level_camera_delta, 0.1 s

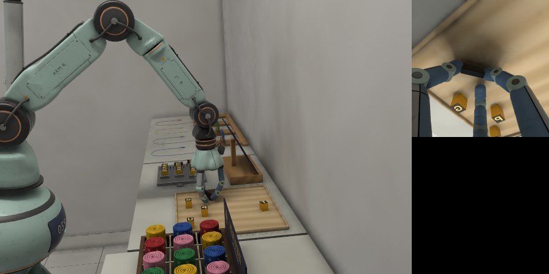R -21 501 1214, 0 100 0, 51 0 -86, 30, tips 0 -35 146, 8 7 148, -20 12 147. Base. Camera 1326, -2 25 97, 100 6 0

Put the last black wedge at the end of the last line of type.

R500498500500500500485t500510497i496487495m500500500 B500500500
